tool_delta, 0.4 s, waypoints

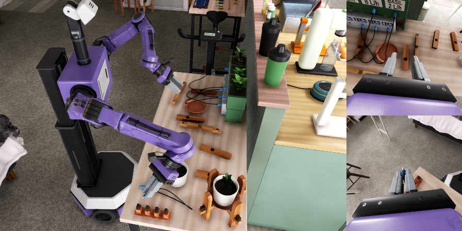R -96 881 554, -58 69 -44, -61 0 79, 11. L 21 898 1182, 70 68 -20, -27 0 -96, 42. Base. Camera 1086, -1 68 73, 100 1 0

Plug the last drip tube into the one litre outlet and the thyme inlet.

R552450448530501473489 B500500500
